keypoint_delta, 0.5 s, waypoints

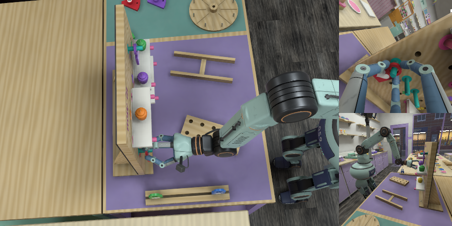R -142 1184 310, -99 16 -3, -11 -51 86, 29, tips 0 -23 146, 18 10 146, -21 12 146. Base. Camera 1368, -6 94 35, 100 6 0

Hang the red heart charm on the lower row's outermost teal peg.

R495501500498494512501508487t500502499i499500500m503497499 B500500500
